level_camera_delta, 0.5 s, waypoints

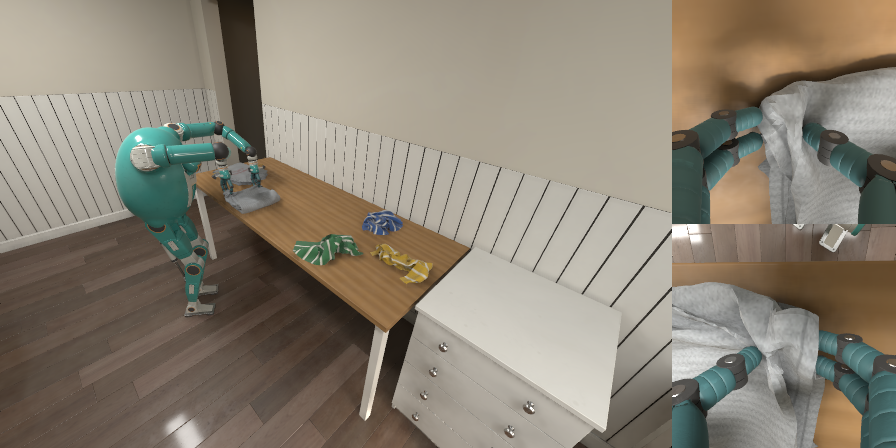R -666 816 1681, 11 99 -10, -73 14 66, 39, tips 0 -27 145, 12 30 146, -12 30 146. L -521 838 1851, 13 98 -16, 59 -21 -78, 31, tips 0 24 143, 12 -25 145, -12 -25 145. Base. Camera 1666, 2 52 85, 100 -5 0

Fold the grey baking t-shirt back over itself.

R500501500500500500502t500497502i500499501m500499501 L499501500500500500506t500505502i500497501m500497501 B500500500
